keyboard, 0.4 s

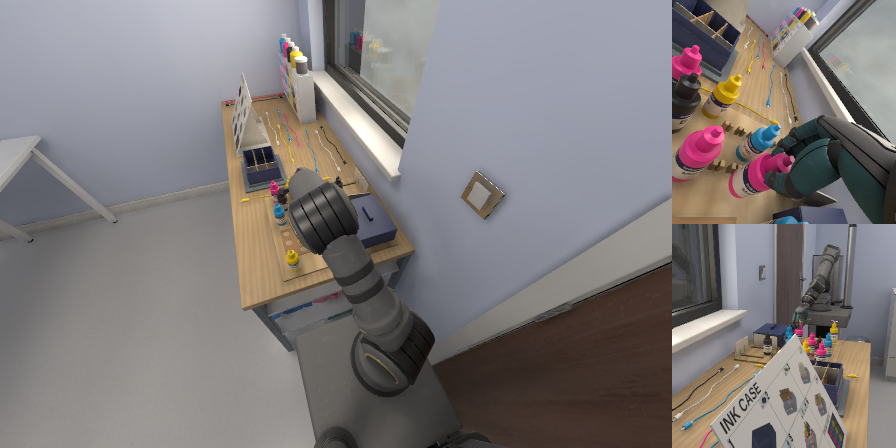R -82 578 613, 2 99 14, 15 -14 98, 15, tips 13 24 104, 20 52 105, 5 52 105. Base. Camera 710, 0 78 63, 100 0 0

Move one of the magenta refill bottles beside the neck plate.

> f12 w2 k5 j1 x15
